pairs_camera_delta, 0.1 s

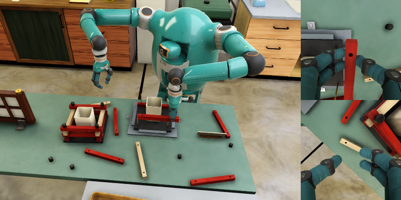R -251 -87 1283, -4 77 64, -67 45 -59, 29, tips 0 -24 145, 12 22 146, -12 23 146. L 104 82 1134, -1 76 65, -12 64 -76, 12, tips 0 14 144, 12 -15 146, -12 -15 146. Base. Camera 945, 1 -76 -65

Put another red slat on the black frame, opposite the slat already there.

R: position x=+0 y=+0 z=+0 rotation rx=+0.1 ry=+0.0 rz=+0.0 grip=+1 thumb thumb_x=+0 thumb_y=+0 thumb_z=+0 index index_x=+0 index_y=+0 index_z=+0 middle middle_x=+0 middle_y=+0 middle_z=+0 | L: position x=-27 y=-17 z=+5 rotation rx=+0.5 ry=-0.9 rz=-0.4 grip=-12 thumb thumb_x=+0 thumb_y=-25 thumb_z=-14 index index_x=+0 index_y=+21 index_z=-10 middle middle_x=+0 middle_y=+21 middle_z=-10 | base forward=+0 left=+0 turn_left=+0.0
